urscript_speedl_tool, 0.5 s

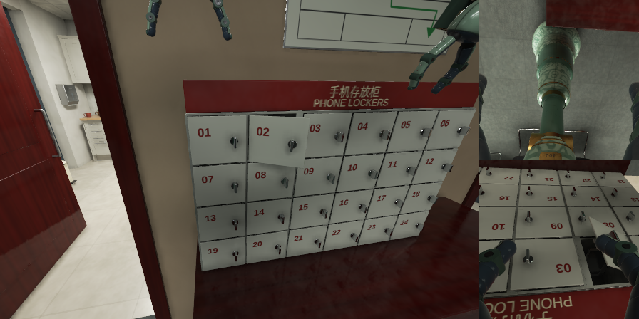R 285 -8 294, -19 94 27, -94 -10 -32, 49, tips 0 -32 96, 0 27 97. L -66 -76 284, 0 100 0, 98 0 18, 83, tips 0 50 96, 0 -49 97. Camera 1395, 0 36 93, 100 0 0

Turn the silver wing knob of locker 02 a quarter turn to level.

speedl(in_tool([-0.009, 0.040, 0.056, -0.29, -0.77, -0.24]), a=5) # right
rq_move(180) # right
set_thumb([0.000, 0.026, 0.000]) # right
set_index([0.000, -0.010, 0.000]) # right
speedl(in_tool([0.000, -0.001, 0.001, 0.00, 0.00, 0.00]), a=5) # left
rq_move(0) # left
set_thumb([0.000, 0.000, 0.000]) # left
set_index([0.000, 0.000, 0.000]) # left
